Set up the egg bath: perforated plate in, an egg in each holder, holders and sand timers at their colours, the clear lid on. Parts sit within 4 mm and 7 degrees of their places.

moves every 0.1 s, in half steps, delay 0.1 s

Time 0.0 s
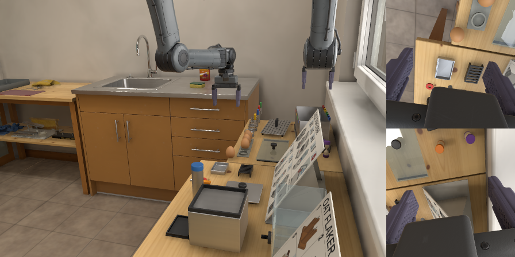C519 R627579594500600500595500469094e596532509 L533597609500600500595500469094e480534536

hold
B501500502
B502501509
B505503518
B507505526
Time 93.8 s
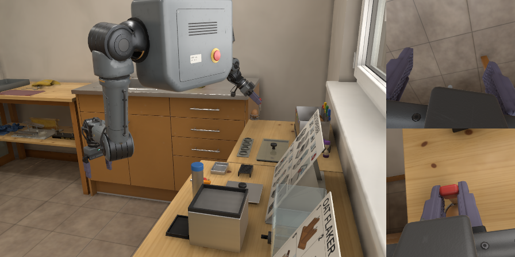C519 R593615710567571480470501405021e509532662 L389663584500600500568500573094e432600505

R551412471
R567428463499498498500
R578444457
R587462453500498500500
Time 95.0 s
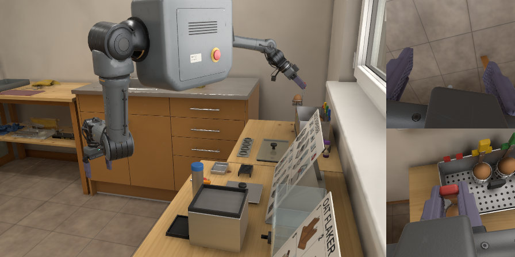C519 R649596679568571482474501403021e533529664 L389663584500600500568500573094e433600505

R561566478500498500500
R556560484
R557538486502498499500
R555518490
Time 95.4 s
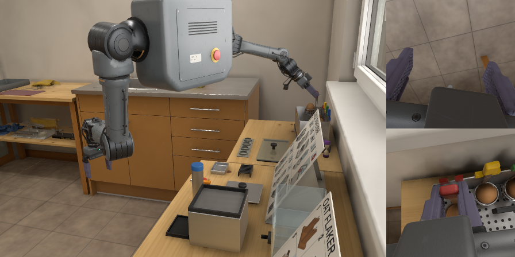C519 R663608675568571483475501403021e548535660 L388663584500600500568500573094e433600505

R544506491500498500500
R522500496
R504500499
hold
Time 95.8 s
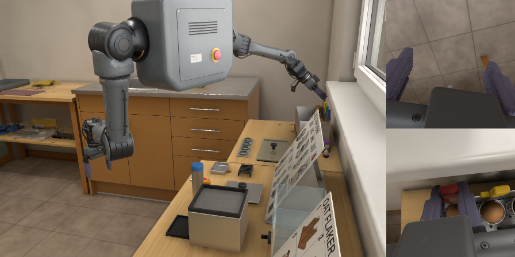C519 R669608674569571484476501403021e554535658 L389663584500600500568500573094e433600505

hold
R500508500
R500516500
R497520500
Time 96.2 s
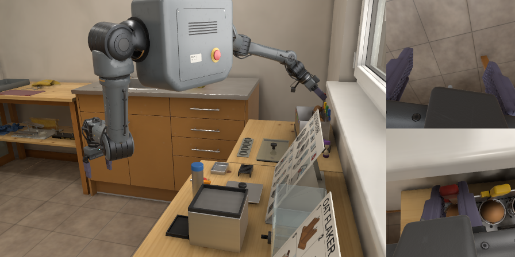C519 R669610674569571484476501403021e554536657 L389663584500600500568500573094e432600505

R500520500
R498520501
R498520501500500497500
R498520501
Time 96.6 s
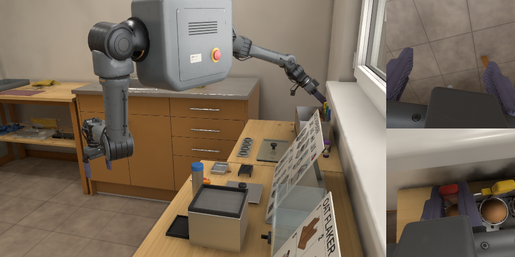C519 R669615674569570484476501403021e555539656 L389663584500600500568500573094e432600505

R497518500498500497500
R498510501
hold
hold
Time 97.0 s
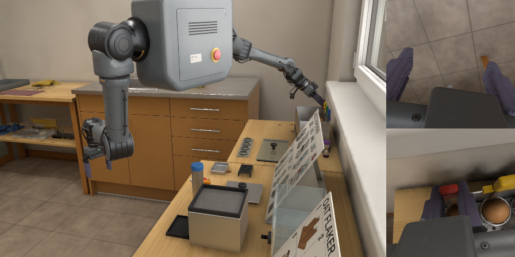C519 R668617674570569483476500403021e555540656 L389663584500600500568500573094e432600505

hold
R500500500500500500500
hold
hold
hold
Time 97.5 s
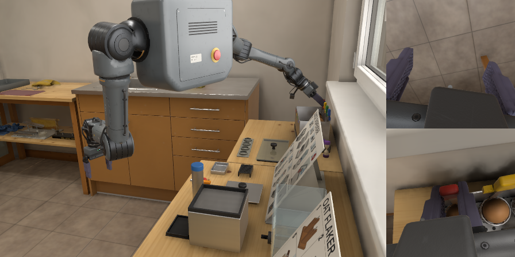C519 R668617674571569482476500403021e555540656 L389663584500600500568500573094e432600505

R500500500500500500517
hold
hold
hold
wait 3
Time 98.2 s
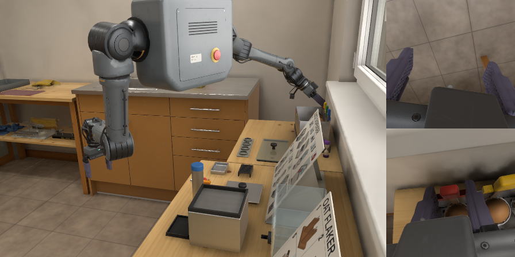C519 R668617674570569482476500403038e555540656 L389663584500600500568500573094e432600505

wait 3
R485486504501500502500
R468472504502502503500
R452468497505522514500
R444470480510542525500
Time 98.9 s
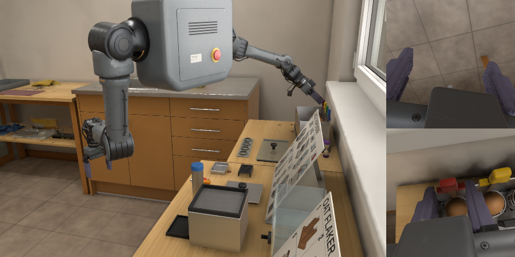C519 R661612674566573480469501405038e550535659 L388663584500600500568500573094e432600505

R445482454513552530500
R443500430517556532503
R442514418520556530500
R442516418524554527500
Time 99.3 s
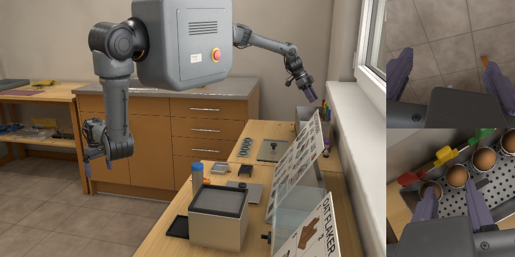C519 R649611661537588470434502425038e556521659 L389663584500600500568500573094e432600505

R443516420527554525500
R446514423527556522500
R446514423530556520500
R447514425532554516500
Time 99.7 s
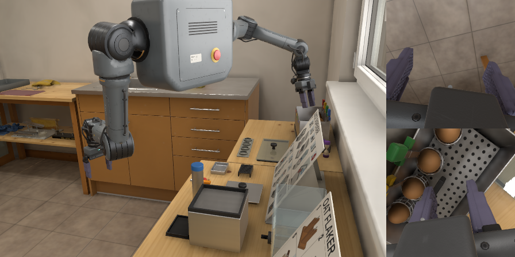C519 R637614644510598481409502459041e562515656 L389663584500600500568500573094e433600505

R449512428533554513500
R451510430535554509500
R452510428535554503500
R455510429534554501503
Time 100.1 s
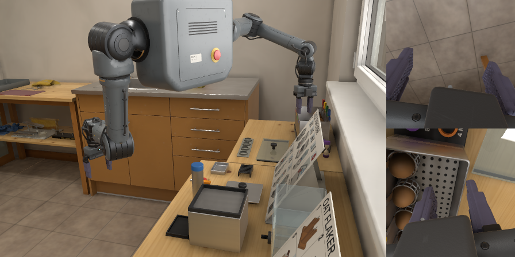C519 R626616628501600506400501501041e567513653 L389663584500600500568500573094e432600505

R461510429533552497500
R467512432534552491500
R477514437534554489500
R488516439533554487500
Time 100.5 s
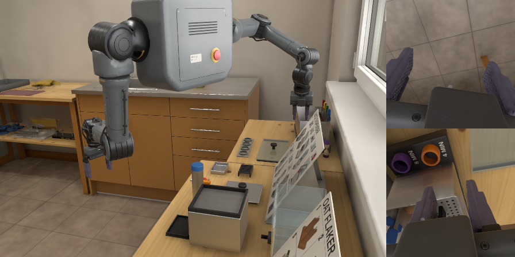C519 R618619612514595529409501541044e578516646 L389663584500600500568500573094e432600505

R503518442529552482500
R514522446527552479500
R528524451526554478500
R537526453523552474500
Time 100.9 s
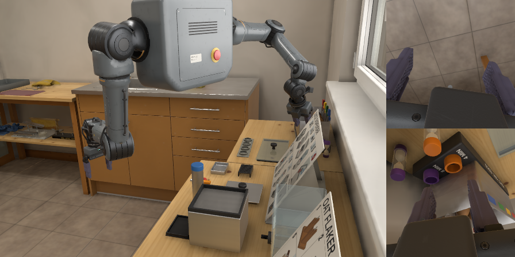C519 R621624600542583537434500575044e590524634 L389663584500600500568500573094e432600505

R539524465517542477500
R536522475511534481500
R534518479509530483500
R532516483508526484500
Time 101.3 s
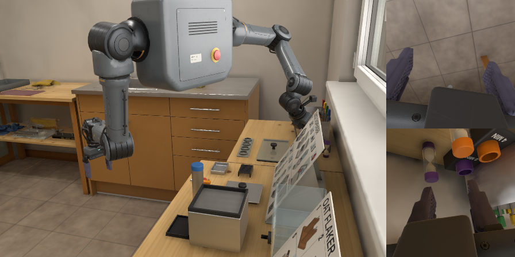C519 R629629593564571530458499591044e592528630 L389663584500600500568500573094e432600505

R527514486503522488500
R525510490501518489500
R524506492501514489500
R519502495501510492500
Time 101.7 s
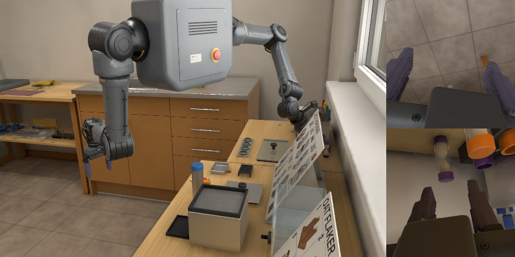C519 R634632591574564523471499596044e589527634 L389663584500600500568500573094e432600505

R510498497
hold
hold
R514512502
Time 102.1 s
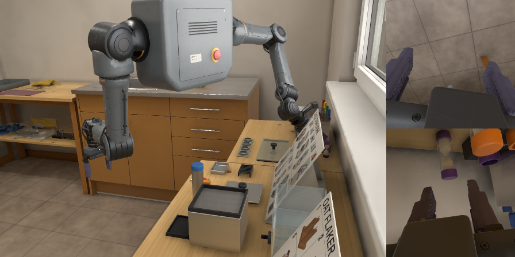C519 R635632590575562521473500596044e589527635 L389663584500600500568500573094e432600505

R528526504
R535534506
R535536509
R526530508
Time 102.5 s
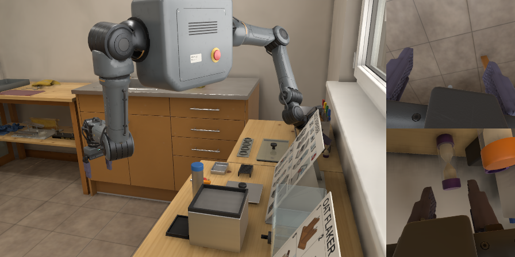C519 R642639592575562521473500596044e592530630 L389663584500600500568500573094e432600505

R518520504
R510510503
hold
hold
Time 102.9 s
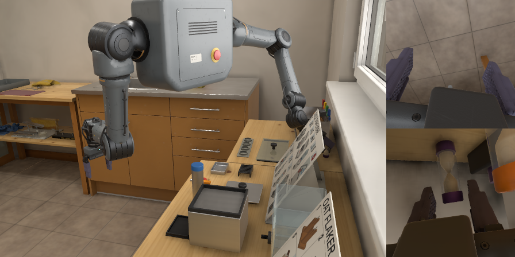C519 R645642592575562521473500596044e593531629 L389663584500600500568500573094e432600505

R498500501500500500475
hold
hold
hold
hold
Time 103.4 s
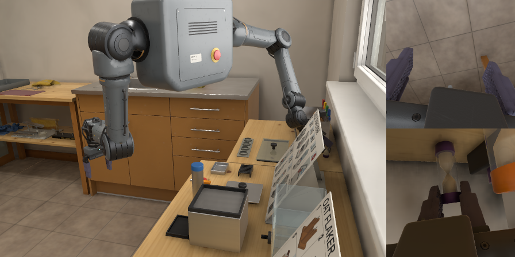C519 R645642592575562521473500596025e593531629 L389663584500600500568500573094e432600505

hold
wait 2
R494478502
R486456508500498500500
R483446521500488500500
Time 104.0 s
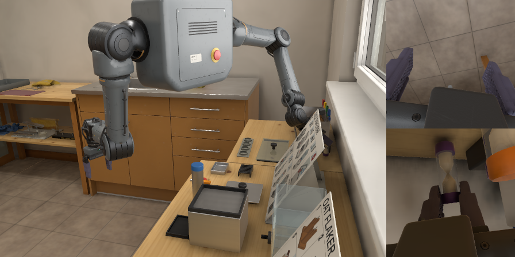C519 R643637593575563521472500596024e591528632 L389663584500600500568500573094e432600505

R484444532500478500500
R491456535500474500500
R500470536500472500500
R505480539502470499500
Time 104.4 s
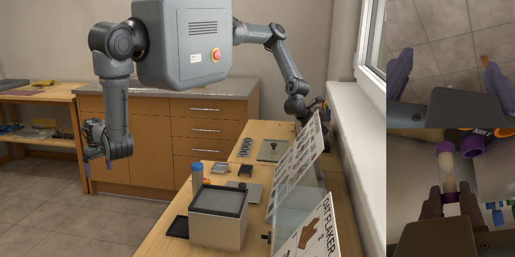C519 R641627600570563534456501590024e590525634 L389663584500600500568500573094e432600505

R507484542503466500500
R507486542503464500500
R509490538502466499500
R512498531502470499500
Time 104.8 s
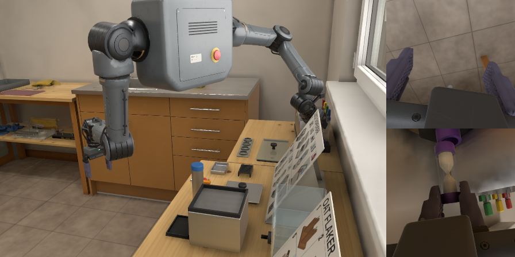C519 R643624609560562551435500576024e594529628 L389663584500600500568500573094e432600505

R516512521500478500500
R516520511500486500500
R508514504
hold
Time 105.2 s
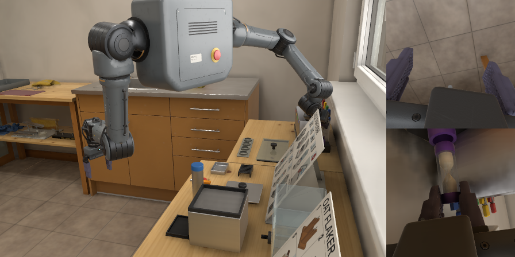C519 R645627612553562558427500568024e596532623 L389663584500600500568500573094e432600505

hold
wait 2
R500502500
R498504501498500501500
R498508501
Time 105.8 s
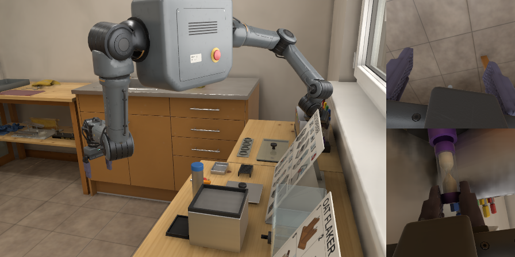C519 R645627612553562557427500568024e596531624 L389663584500600500568500573094e432600505

R500510500
R499510498
R500510500
R501512502
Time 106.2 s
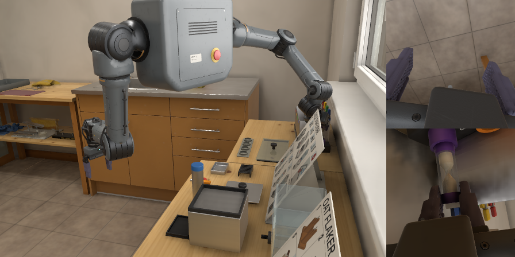C519 R645629612553563557427500568024e596532623 L389663584500600500568500573094e432600505

R500512500
R500510500
R500510500
R500510500
